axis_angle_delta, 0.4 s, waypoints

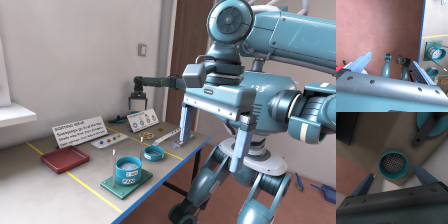R 73 -800 70, -1 0 -100, 90 -43 -1, 108. L 457 150 291, 0 0 -100, 0 -100 0, 110. Base. Camera 708 329 439, -61 -74 -28, -78 61 10

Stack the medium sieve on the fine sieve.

right position: 0.6 -0.1 -4.3
left position: 0.0 0.0 0.0
base: 0.0 0.0 0.0
